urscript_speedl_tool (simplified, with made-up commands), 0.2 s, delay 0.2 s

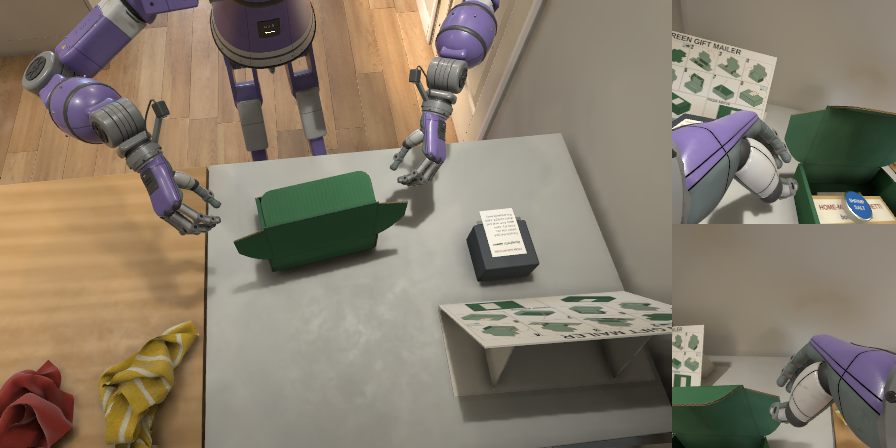R -233 774 422, 69 72 -5, 5 -12 -99, 22, tips 15 28 124, 21 65 126, 4 66 126, -13 66 121. L 132 864 567, -66 68 -33, -41 4 91, 22, tips 15 -28 124, 21 -65 125, 4 -66 126, -13 -66 122. Base. Camera 1030, -1 89 46, 100 1 0

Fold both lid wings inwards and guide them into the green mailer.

right: speedl(in_tool([-0.128, 0.082, 0.087, 0.06, 0.60, 0.27]), a=5)
right: rq_move(195)
right: set_thumb([0.000, 0.000, 0.000])
right: set_index([0.000, 0.000, 0.000])
right: set_middle([0.000, 0.000, 0.000])
right: set_ring([0.000, 0.000, 0.000])
left: speedl(in_tool([0.032, -0.198, -0.029, 0.09, 0.46, -0.19]), a=5)
left: rq_move(196)
left: set_thumb([0.000, 0.000, 0.000])
left: set_index([0.000, 0.000, 0.000])
left: set_middle([0.000, 0.000, 0.000])
left: set_ring([0.000, 0.000, 0.000])
set_base([0.000, 0.000, 0.00])
